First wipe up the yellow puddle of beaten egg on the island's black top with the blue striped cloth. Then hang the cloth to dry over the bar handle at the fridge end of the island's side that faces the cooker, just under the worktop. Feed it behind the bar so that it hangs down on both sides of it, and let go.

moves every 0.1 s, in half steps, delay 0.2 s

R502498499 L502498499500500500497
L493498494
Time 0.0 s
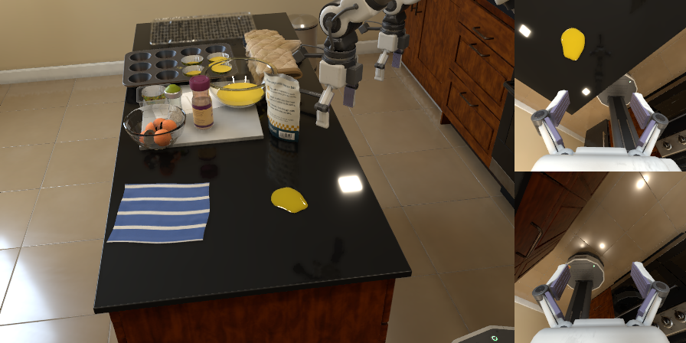C536 R589682625500600500562500579096e642585583 L535649510500600500562500579096e587551468

L481498487501502502492
L457498474505502505500
L434498462506504508492
L418498451508504510500
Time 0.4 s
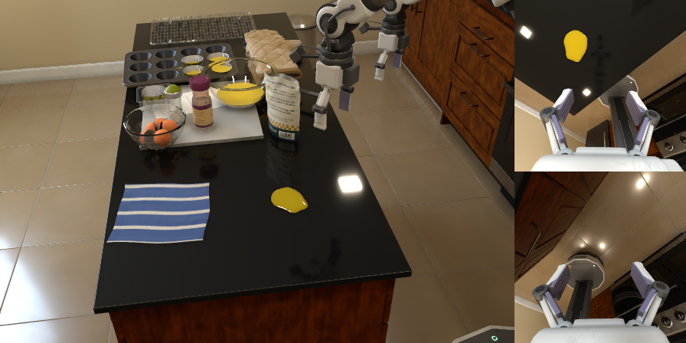C536 R589682625500600500562500579096e642585583 L532649508499600501562500578086e586551467

L409496445508504510492
L405496444507506512500
L405496444507506512491
L405496446509504513500
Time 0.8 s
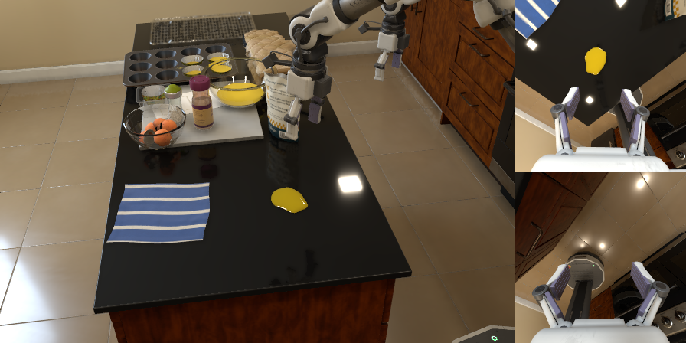C536 R589682625500600500562500579096e642585583 L514649498494600507565499576069e575554455

L405496446509504513494
L408500449507506512500
L412510450505506512497
L419530454506504510500
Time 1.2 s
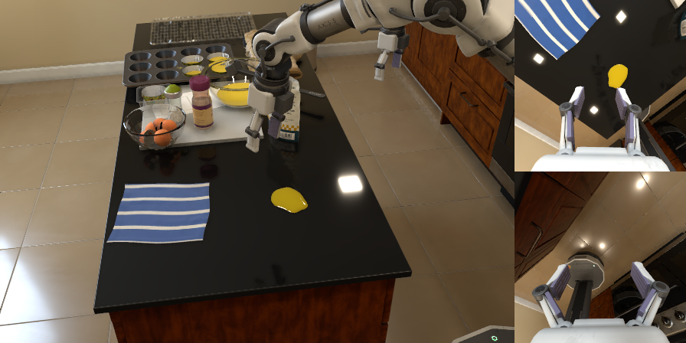C536 R589682625500600500562500579096e642585583 L493648487487598514568498574054e564562442

L428552458506502510500
L434568462504502507500
L439576465502502507497
L441578466502502507500
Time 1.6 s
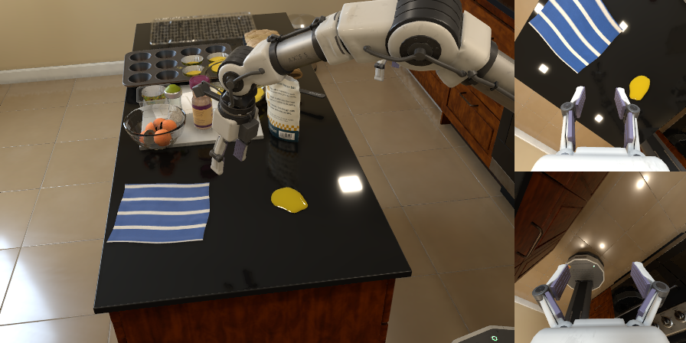C536 R589682625500600500562500579096e642585583 L476657478482597519570499571050e554573437

L446574469
L457560474503500505500
L472544482
L486522490501500504500
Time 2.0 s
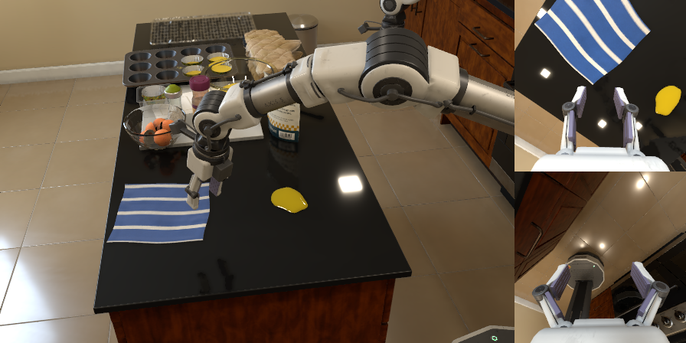C536 R588682625500600500562500579096e642585583 L463673471480596521571499571047e546588438

hold
hold
L504496501
hold
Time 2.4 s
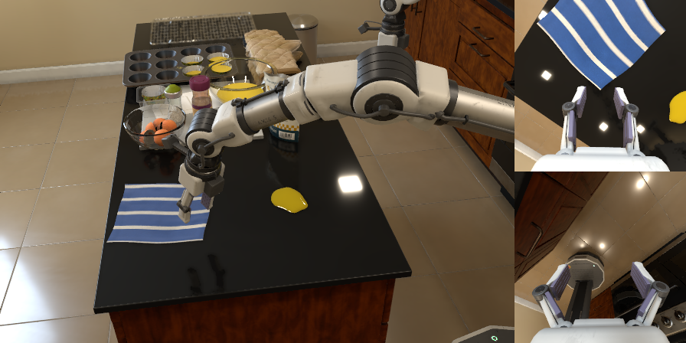C536 R589682625500600500562500579096e642585583 L460677469478595522571500570047e543595438

L502502501
L497514505
L491528512500502500500
L482546520
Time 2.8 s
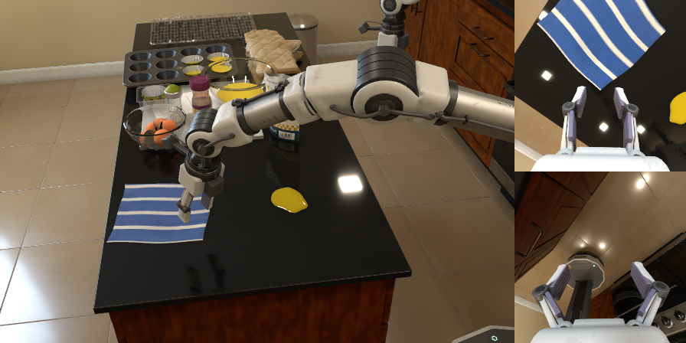C536 R589682625500600500562500579096e642585583 L460678470478595522571500571047e543595439

L479558523500502500500
L483558518
L490546514501502502500
L498530508
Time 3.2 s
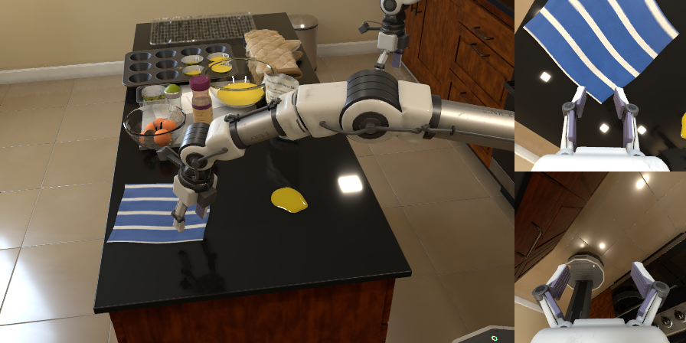C536 R589682625500600500562500579096e642585583 L455689474479595522572500569047e540608445

L503516505501500502487
L506504500
L507502498500500500490
L507504496498500499490
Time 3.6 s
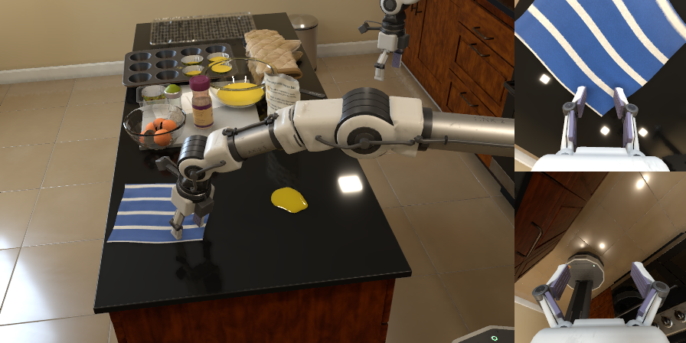C536 R589681625500600500562500579096e642585583 L453694475478595523572500569040e539617448

L508504494498500499490
L510504494500500500490
L510504494500500500490
L508506494500500500490
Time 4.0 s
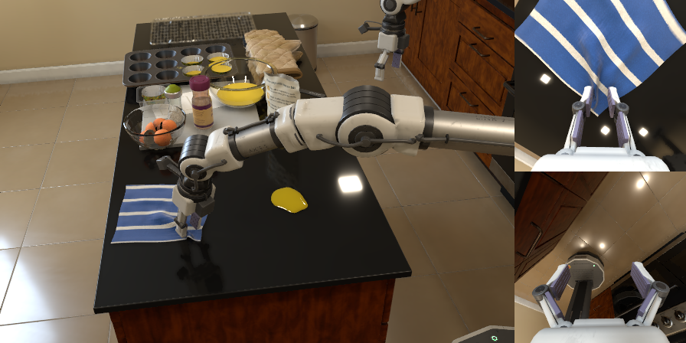C536 R589682625500600500562500579096e642585583 L454694475478595522572500569026e539616448

L508506494501500498492
L507506496499498498492
L507506496498498499492
L507506498500500500495
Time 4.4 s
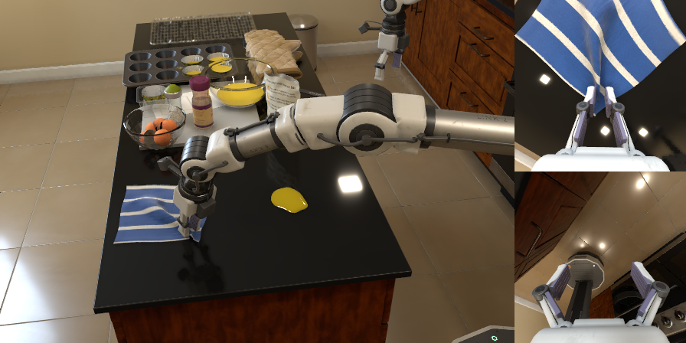C536 R589682625500600500562500579096e642585583 L455694474479595523573500569012e539615447

hold
hold
hold
L511500499498496499500
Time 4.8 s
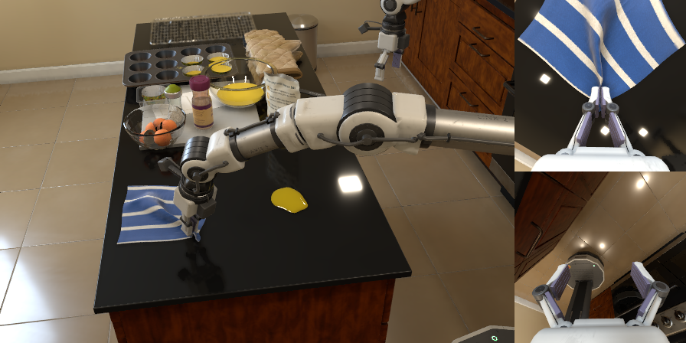C536 R589682625500600500562500579096e642585583 L455694474478595523572500569002e539615447

L518498503498492499500
L527496507500486500500
L539496510501480498500
L550496515497474495500
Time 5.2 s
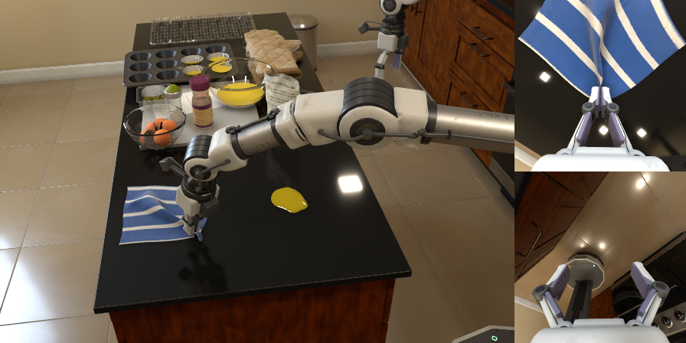C536 R588682625500600500562500579096e642585583 L457694475477595521568500573002e540609446

L557496519494472492500
L560498522494470492500
L560498522494470490500
L562498523495470488500
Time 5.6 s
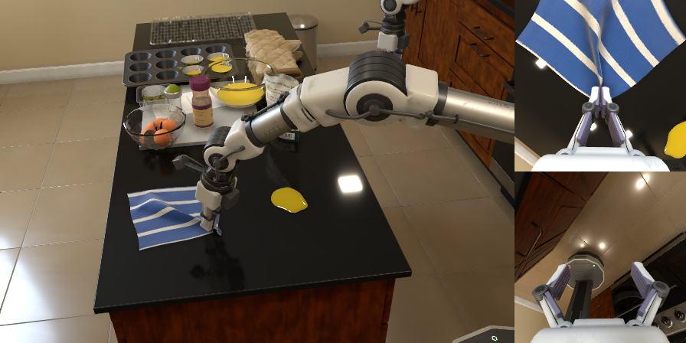C536 R589682625500600500562500579096e642585583 L466694478477596515555500583002e542601447

L562498523495470488500
L562498523497472489500
L562498523497474489500
L562498523497476489500
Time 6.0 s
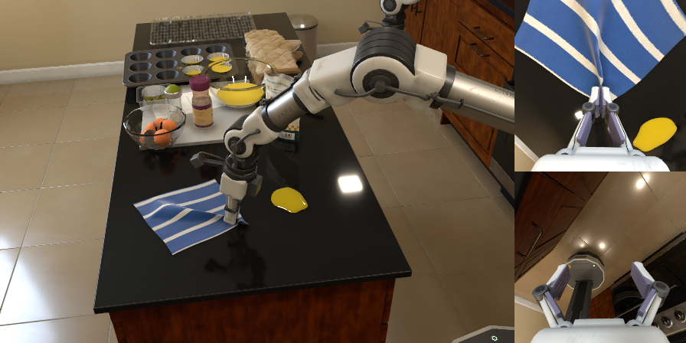C536 R589682625500600500562500579096e642585583 L478694483482598507536500593002e545593451

L563500521497478489500
L560498522499480487500
L558498522499480487500
L554500523499480487500
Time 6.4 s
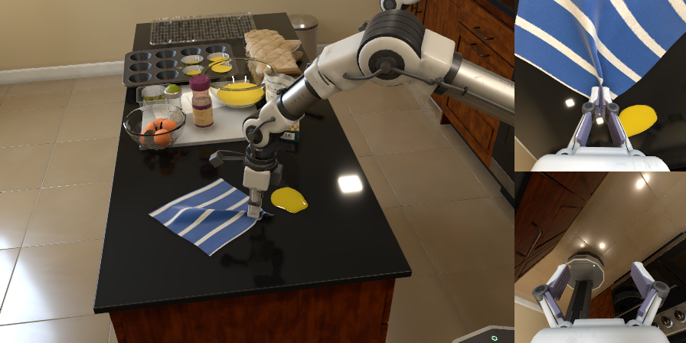C536 R589682625500600500562500579096e642585583 L491694487488599502520500598002e549588456

L552498524499480489500
L545498526501482490500
L540500527501482490500
L538500529500480492500
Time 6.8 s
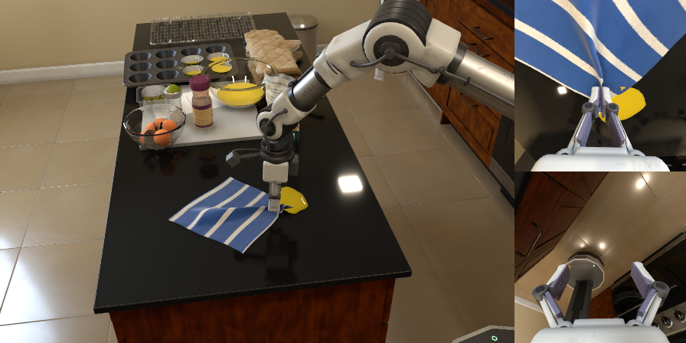C536 R589682625500600500562500579096e642585583 L502694492496600500505500600002e552585461

L538498529501480496500
L537498531502482501500
L538498529500484500500
L536498528500484500500
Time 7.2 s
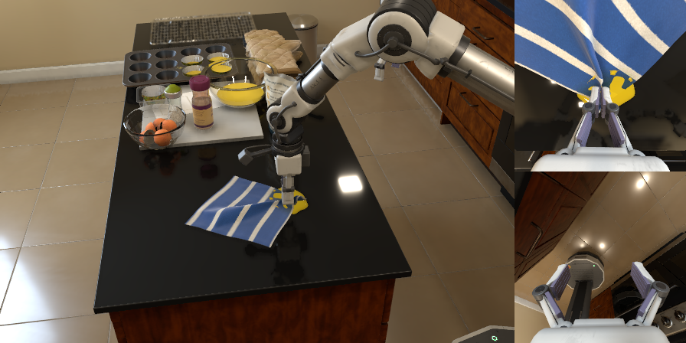C536 R589682625500600500562500579096e642585583 L509694499500600500492500600002e555583466

L536500528500484500500
L536500530500486500500
L535498532502486499500
L533498531502484499500
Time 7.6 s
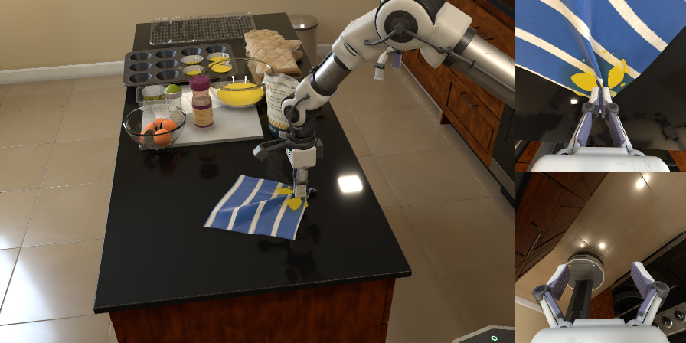C536 R589682625500600500562500579096e642585583 L517695505499600499480501598002e559581473

L531498533500484500500
L528498534500484500500
L526498536502482499500
L525500538502480499500
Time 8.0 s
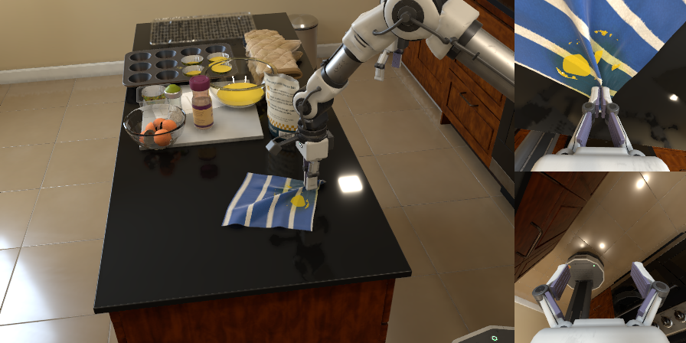C536 R589682625500600500562500579096e642585583 L523694512499600499470501595002e564580479

L523500539500482500500
L523498539500484500500
L521498537502484501500
L517500529502486501500
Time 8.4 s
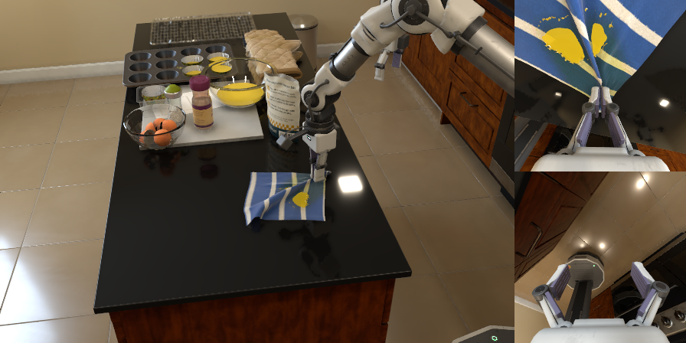C536 R589682625500600500562500579096e642585583 L528694521500600499456501590002e570581488

L515500523502490501500
L510498515501494498500
L508494508
L503468503500504500500
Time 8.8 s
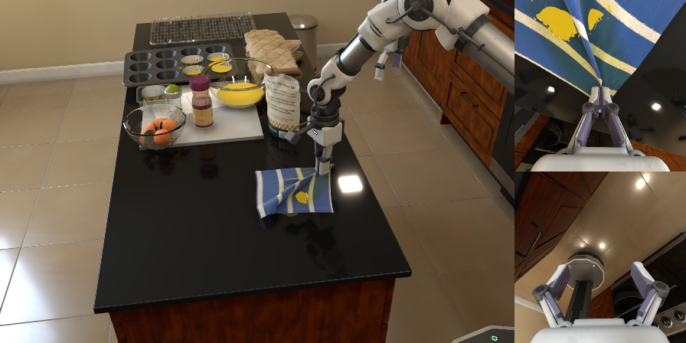C536 R589682625500600500562500579096e642585583 L531694526500600500450500586002e573581492

L498438499502514501500
L492420498502528501500
L490420497500540500500
L488422499498548499500
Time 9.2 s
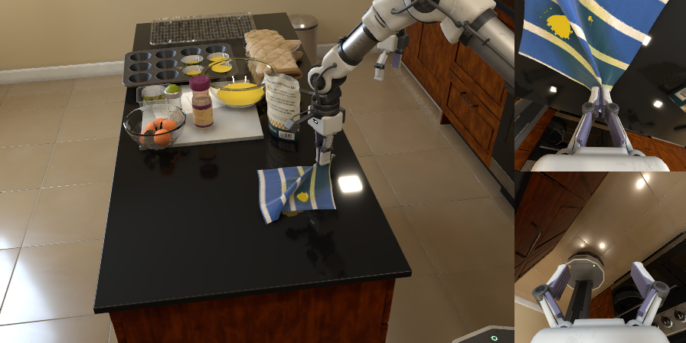C536 R589682625500600500562500579096e642585583 L531686527500600500455500590002e575578491

L486424498498550499500
L486428498500550500500
L486428498500552500500
L486432496500554500500
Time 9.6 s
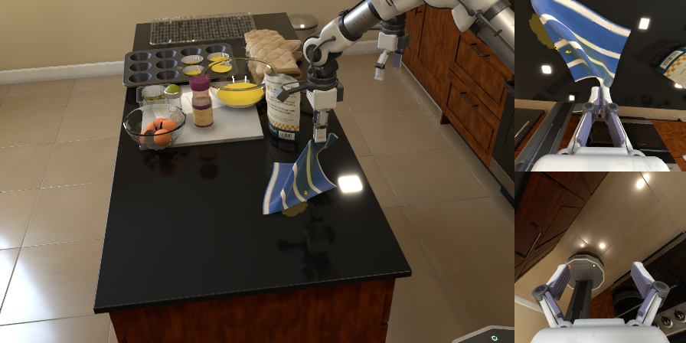C536 R589682625500600500562500579096e642585583 L528670527500600500488500599002e578570487

L486434496500552500500
L486438498500552500500
L488440499500552500500
L488444499500552500500
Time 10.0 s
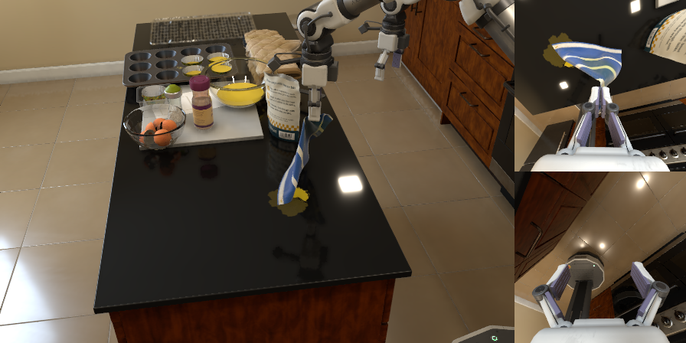C536 R589682625500600500562500579096e642585583 L525656527500600500526500596002e580565482

L488446499500552500500
L486450498500552500500
L486456496500550500500
L486462496500552500500
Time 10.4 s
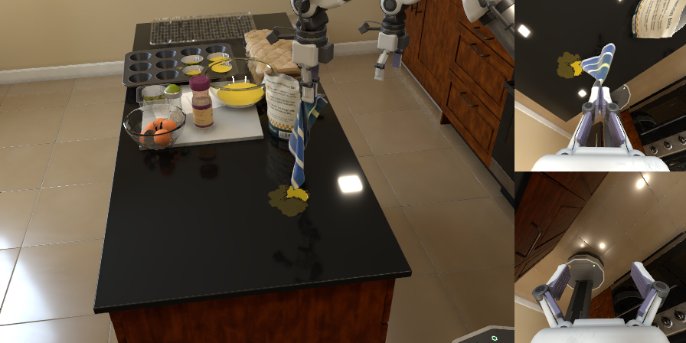C536 R589682625500600500562500579096e642585583 L522644527500600500561500579002e580563480

L488464499500552500500
L488468499499552502500
L488472499499552502500
L488478499500550500500
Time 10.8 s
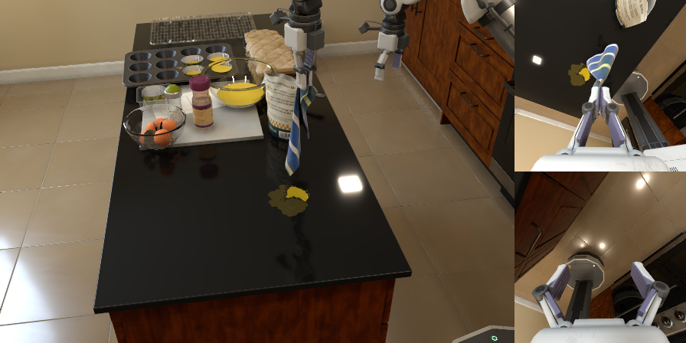C536 R589682625500600500562500579096e642585583 L518636527500600500586500552002e579563478

L488484497500546500500
L492488498500534500500
L497492497500522500500
hold
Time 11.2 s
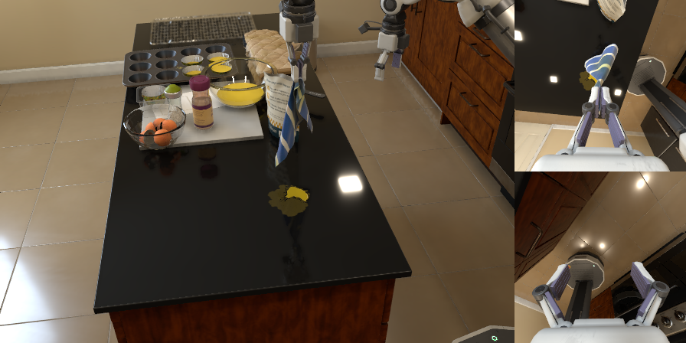C536 R589682625500600500562500579096e642585583 L515632527500600500598500519002e577564478

hold
L502498499
hold
L502500499500502500500
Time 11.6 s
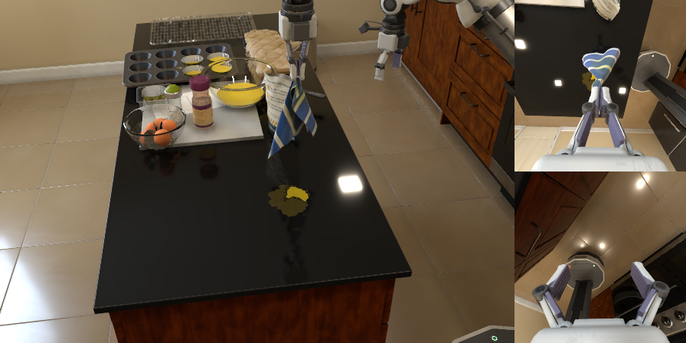C536 R589682625500600500562500579096e642585583 L515631527500600500599500513002e577564478

hold
hold
hold
hold
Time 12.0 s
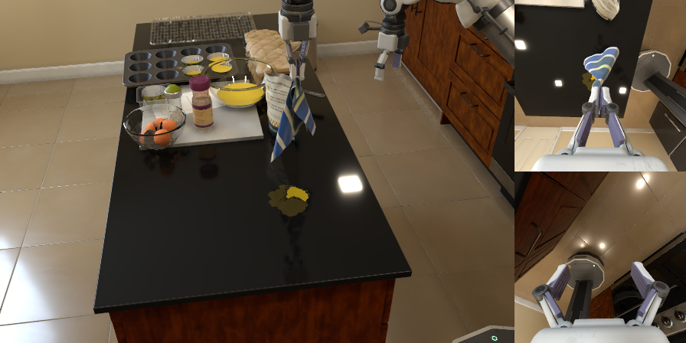C536 R589682625500600500562500579096e642585583 L515632527500600500599500512002e577565478

hold
hold
hold
hold
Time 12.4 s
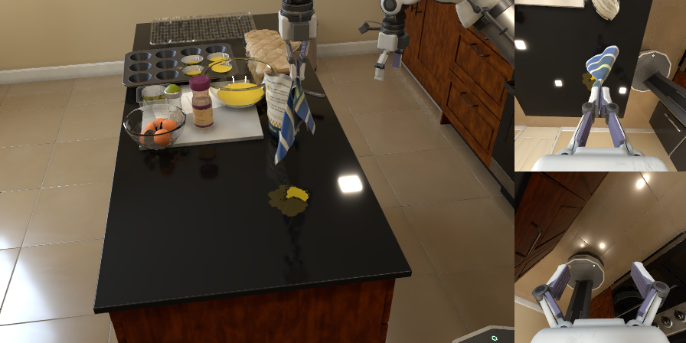C536 R589682625500600500562500579096e642585583 L515632527500600500599500512002e577565478

hold
hold
hold
hold
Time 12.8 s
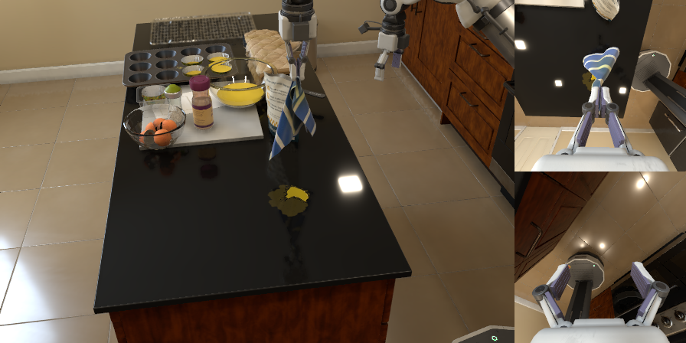C536 R589682625500600500562500579096e642585583 L515632527500600500599500512002e577565478

hold
hold
hold
hold
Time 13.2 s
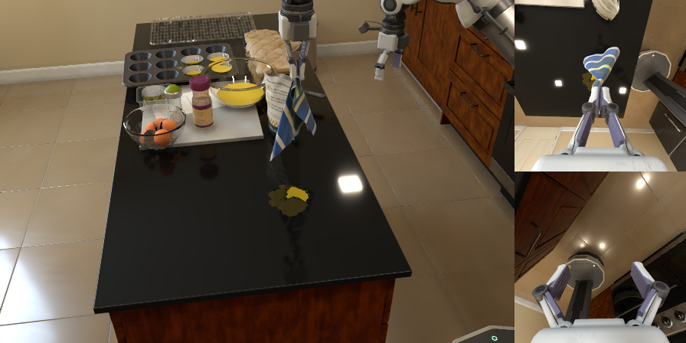C536 R589682625500600500562500579096e642585583 L515632527500600500599500512002e577565478

hold
L499510498
L497524497
L492548492
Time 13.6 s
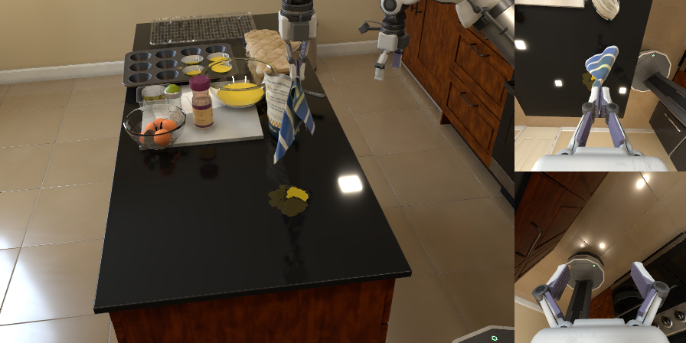C536 R589682625500600500562500579096e642585583 L515632527500600500599500512002e577565478

L490564485
L493574471
L499574456
L505570443
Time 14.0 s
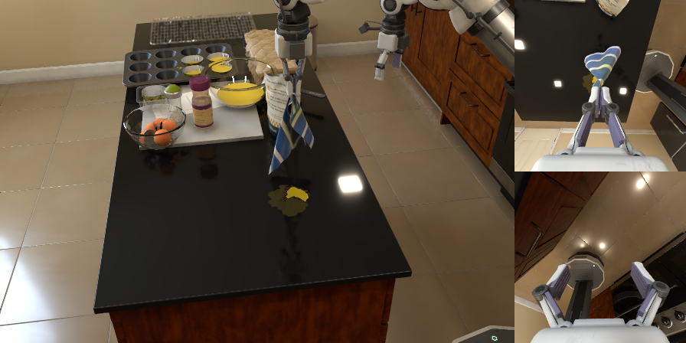C536 R589682625500600500562500579096e642585583 L513643525501600500599499512002e574567478

L511568437
L511566435
L511566437
L511564435
